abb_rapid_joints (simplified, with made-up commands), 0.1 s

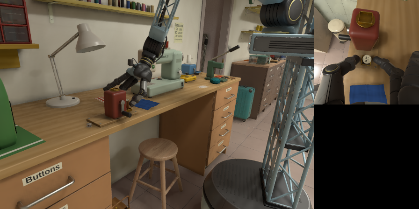R joints -47 58 -24 111 116 44 -58, 636 429 60, 19 57 -80, 96 -26 4, 38, tips 0 -32 176, 30 123 159, 0 29 178, -30 124 158. Torso joints 616. Camera 205 1169 327, 35 -88 -32, -93 -38 3
MoveAbsJ [-47.2,57.5,-24.1,111.1,116.4,44.0,-57.7], v10, fine, tool0;
g_MoveTo 37.8;
Set_thumb [0.0,-31.7,176.0];
Set_index [30.3,123.0,158.6];
Set_middle [0.0,29.4,178.2];
Set_ring [-30.3,124.2,157.5];
Set_torso [615.7];

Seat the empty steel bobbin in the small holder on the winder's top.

MoveAbsJ [-47.6,53.7,-24.4,112.6,112.8,42.4,-54.8], v200, fine, tool0;
g_MoveTo 38.4;
Set_thumb [0.0,-32.6,175.9];
Set_index [30.3,124.8,157.4];
Set_middle [0.0,29.6,178.1];
Set_ring [-30.3,124.1,158.1];
